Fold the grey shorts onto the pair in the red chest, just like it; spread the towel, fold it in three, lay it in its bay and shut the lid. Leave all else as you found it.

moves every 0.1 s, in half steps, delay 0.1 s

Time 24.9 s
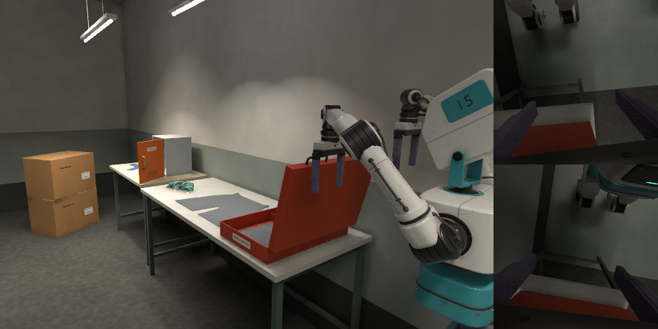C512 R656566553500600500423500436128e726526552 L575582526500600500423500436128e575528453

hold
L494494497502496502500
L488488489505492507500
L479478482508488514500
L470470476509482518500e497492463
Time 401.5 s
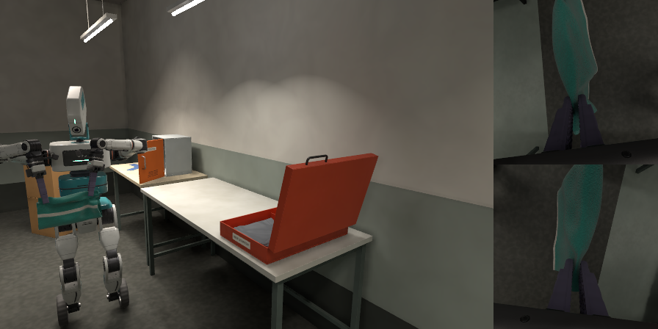C512 R271621597520597489563479425011e192571633 L307622627492594467437521575010e343570716

B543500500
B548500500
B553500500
B557500500
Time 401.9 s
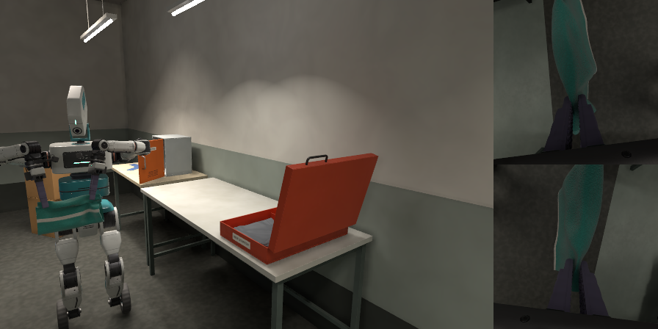C512 R281621579520597489563479425011e203571615 L317622610492594467437521575010e354570697

B561500500
B564500501
B567500501
B568500500
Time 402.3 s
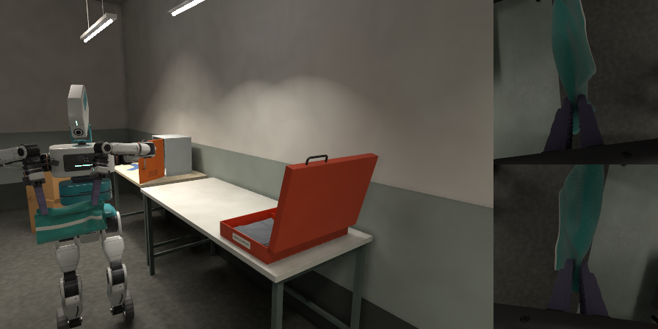C512 R296622556520597489563479425011e218571590 L332622586492594467437521575010e369570673

B569500500
B570500500
B571500500
B571500500
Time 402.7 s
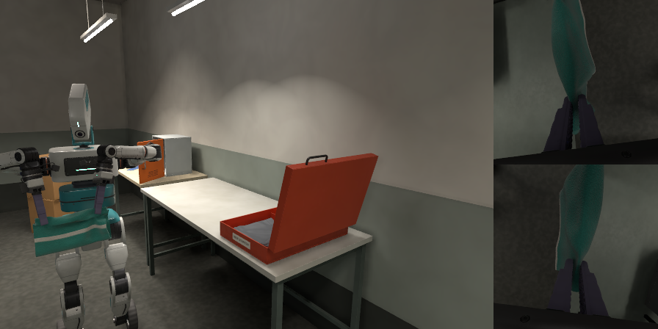C512 R312622529520597489563479425011e234571563 L348622559492594467437521575010e385570646

B569500500
B567500500
B565500501
B562500501
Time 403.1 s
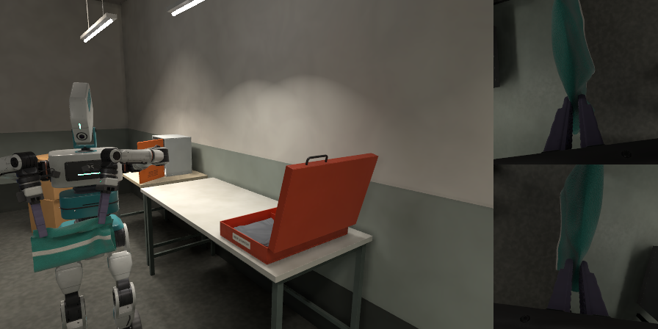C512 R328622502520597489563479425011e250571537 L364622533492594467437521575010e401570620

B558500500
B554500500
B549500500
B545500500
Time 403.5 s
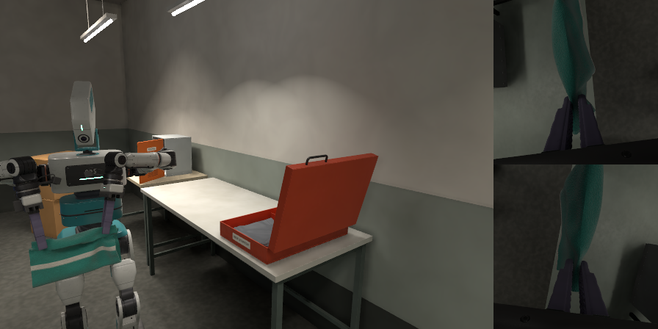C512 R342622480520597490563479425011e263571516 L378622511492594467437521575010e414570599

B540500500
B534500500
B527500500
B521500500
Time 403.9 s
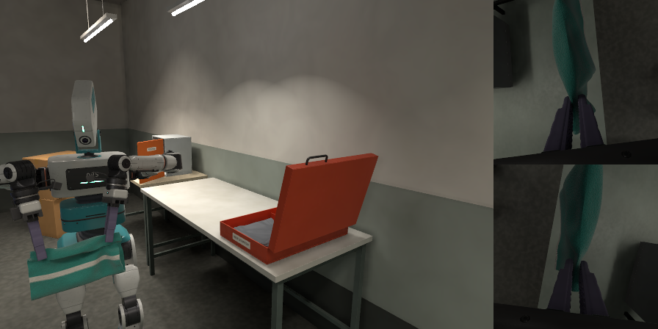C512 R351622466520597490563479425011e271571503 L387622496492594467437521575010e422570586

B515500500
B509500500
B503500501
B501500505
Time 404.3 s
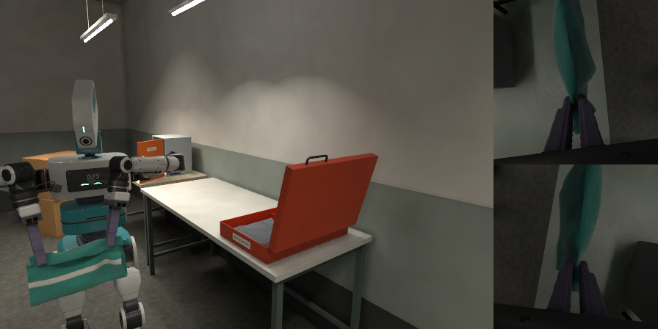C512 R354622461520597490563479425011e273571499 L390622491492594467437521575010e424570582

B502500512
B504500519
B506500526
R502500500 L502500502 B508501532
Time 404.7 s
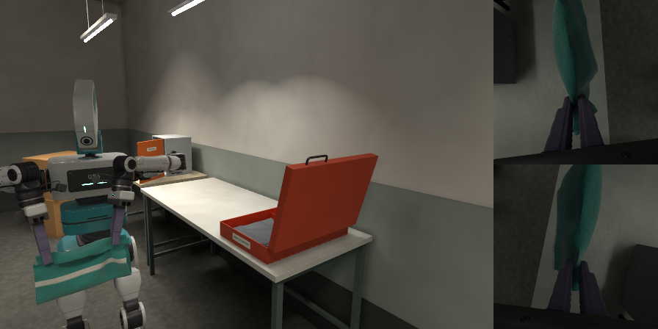C512 R361622462521597490566479428011e280571496 L395622494494594467434521572010e427570587

L502500502 B509501538
R502500500500498500500 B510500544
L502500500500498500500 B511500550
R500500500 B512501555
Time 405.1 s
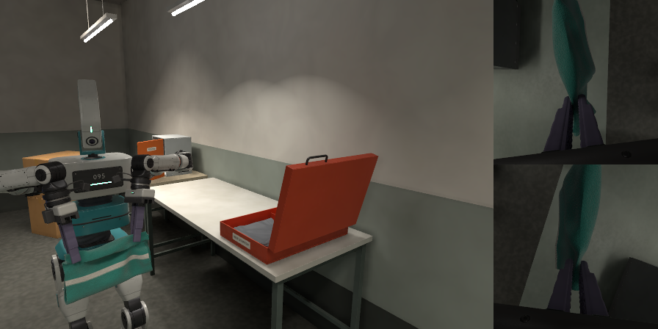C512 R383622466522597493575479437011e300571488 L413622502498594466426521563010e433570599

B513501560
B514501565
B515501569
R502500500 B516501572
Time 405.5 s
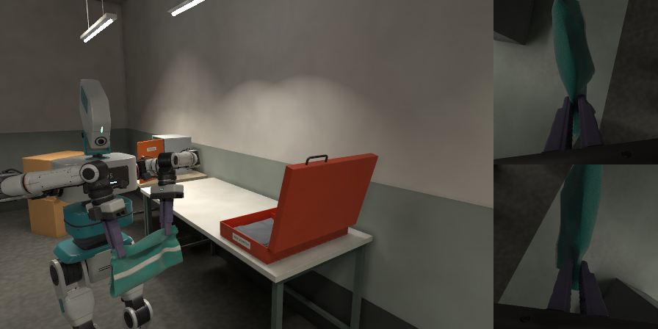C512 R414622477523597498586479453011e330571483 L437622518505594466415521547009e438570618

L502500502 B516501575
L502500502500498500500 B517501577
R500498502 B517501579
B518501581
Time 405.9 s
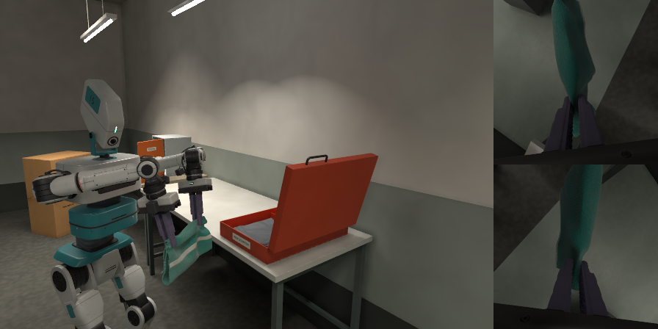C512 R449622498522597503594479474011e366571485 L461622544513594468406521526009e438570641

B518502582
B518502582
B518501581
B517501580
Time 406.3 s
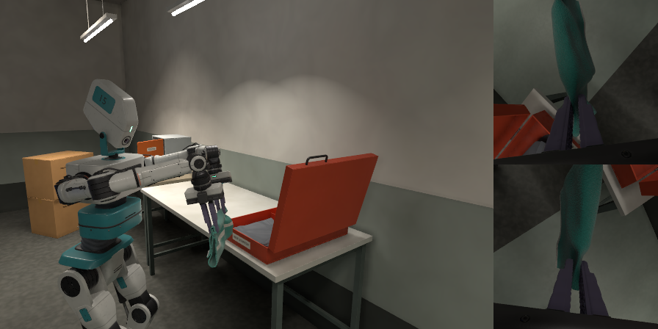C512 R480622530521597509598479499011e403571496 L480622578520594473402521501009e433570666

B517501579
B517501577
B516501574
B515501571
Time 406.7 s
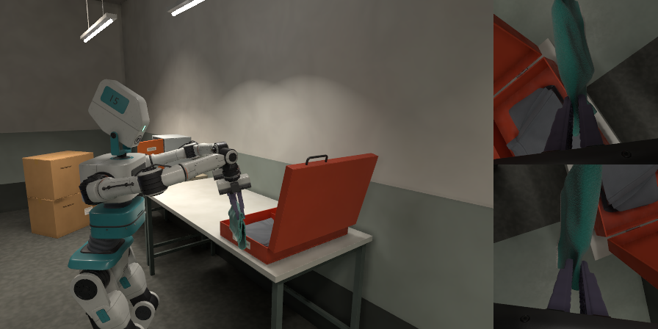C512 R501622567518597513595479523011e434571515 L489622613526594478405521477009e423570687

B515501567
B514501563
R500500498 B513501558
B512501553
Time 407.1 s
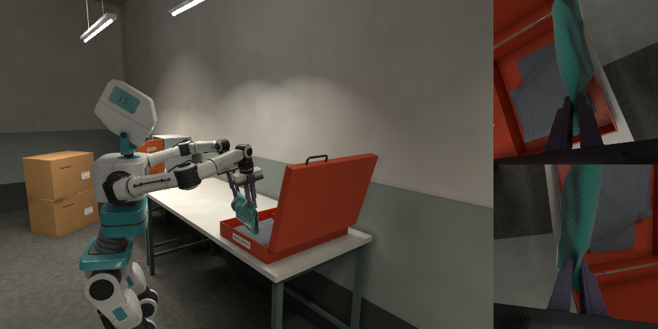C512 R511622601515597517588479542011e456571535 L490622643530594484412521458009e410570702

L500498498 B510500548
L500500498 B509500542
R498500498 B508500536
B507500530
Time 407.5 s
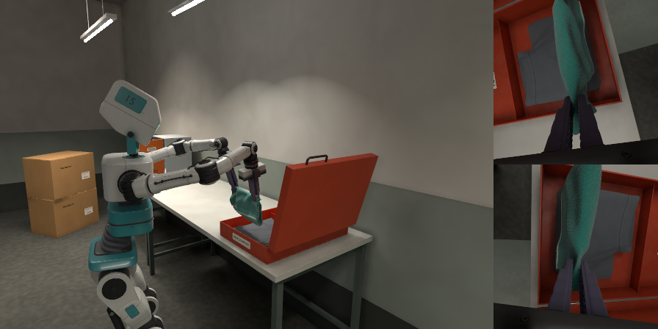C512 R514622625513597519581479554011e468571551 L487622664532594489419521446009e401570710

R500500498 B505500523
L500498498 B503500516
R501498496 L501498496 B502500509
hold
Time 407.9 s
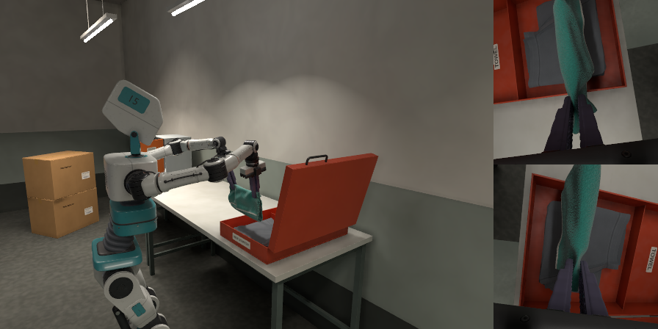C512 R514622636511597520578479559011e472571557 L485622673533594491422521441009e397570713

hold
hold
hold
hold
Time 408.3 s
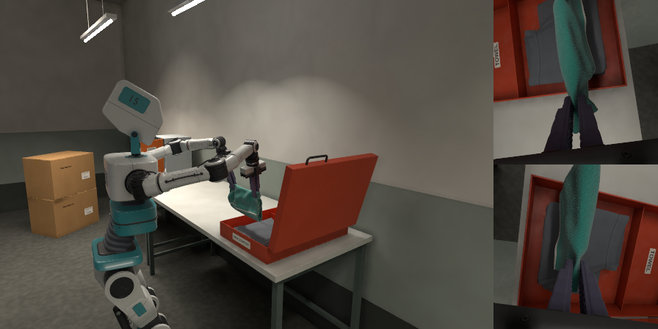C512 R514621636511597520578479559011e472571557 L485622673533594491422521441009e397570713

hold
hold
hold
hold
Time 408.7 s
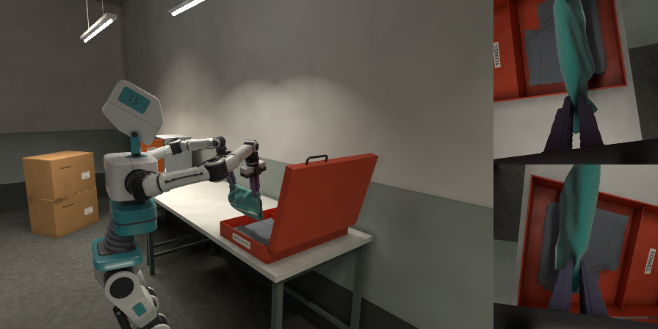C512 R514621636511597520578479559011e472571557 L485622673533594491422521441009e397570713

hold
B501500500
B508500500
B520500499
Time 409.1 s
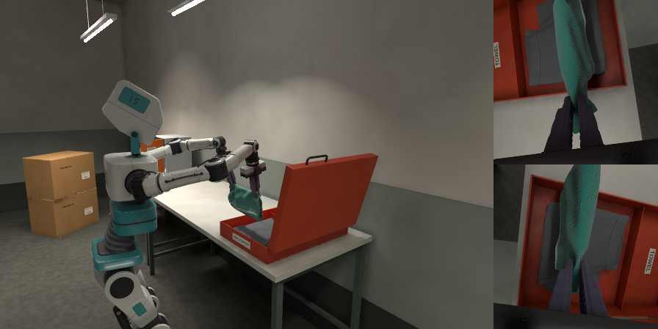C512 R514621636511597520578479559011e473571558 L485621673533594491422521441009e398570713

B532500499
B543500499
B552500499
B558500498
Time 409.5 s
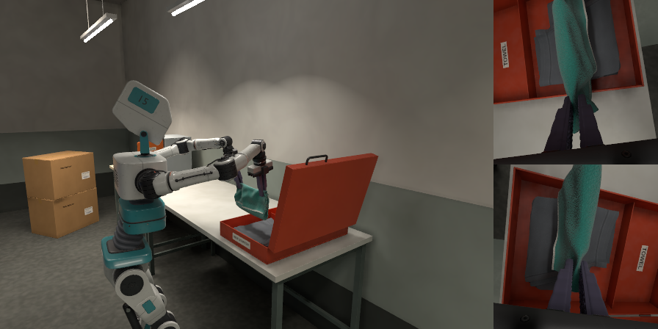C512 R528621643512597520578479559011e489571566 L499621681533594491422522441009e414570722

B561500498
B562500498
B561500498
B557500498
